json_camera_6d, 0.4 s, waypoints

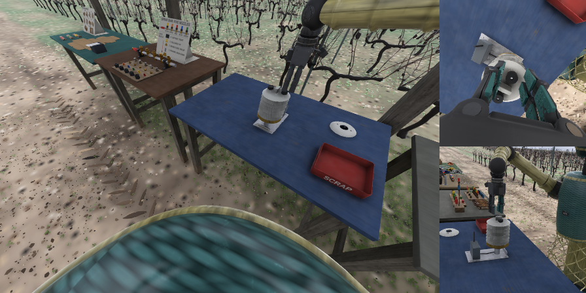R 302 -265 630, 0 65 76, -43 68 -59, 40. Base. Camera 557, 0 -65 -76
{"arm": {"position": [0.302, -0.265, 0.630], "rotation": [0.902, 0.330, -0.279, -0.432, 0.685, -0.587], "gripper": 0.040}, "base": [0.000, 0.000, 0.000]}

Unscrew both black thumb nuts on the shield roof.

{"arm": {"position": [0.269, -0.295, 0.638], "rotation": [0.703, 0.538, -0.465, -0.711, 0.536, -0.455], "gripper": 0.040}, "base": [0.000, 0.000, 0.000]}
